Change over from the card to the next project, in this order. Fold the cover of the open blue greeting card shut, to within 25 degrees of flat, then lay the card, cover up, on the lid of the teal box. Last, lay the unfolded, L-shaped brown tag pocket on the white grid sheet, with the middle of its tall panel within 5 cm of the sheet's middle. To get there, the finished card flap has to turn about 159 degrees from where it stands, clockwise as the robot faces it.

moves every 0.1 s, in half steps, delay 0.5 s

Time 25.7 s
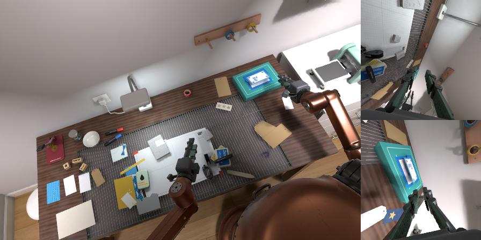C563 R599775436476547585487412545016e656770307 L479759343515544589480414546030e424726207

L560524530517534533500
L562524531519534534500
L560524530519534534500
L561524529519534534500
L561524529517534533500
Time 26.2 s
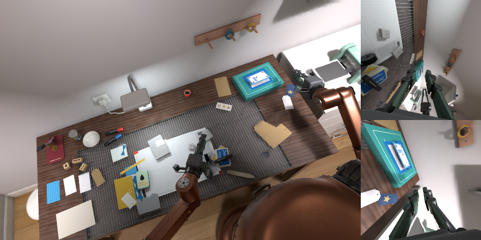C563 R614769437483547587491412546016e661767305 L491764349526538589510407536030e427731215

L562524531517534533500
L562526531517532533500
L562526531517532533500
L562526531519532532500
L562526531517534533500
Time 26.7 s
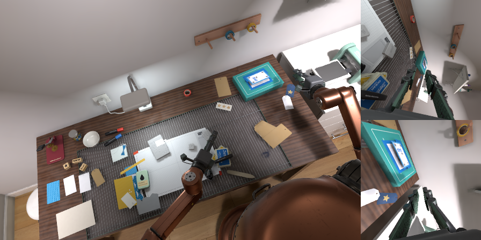C563 R614769437484547587492412546016e661767305 L503769356538534586539410519030e430734224

L562526531517534535500
L562524531517534535500
L561526529517534535500
L561526529519534532500
L560526530519532532500
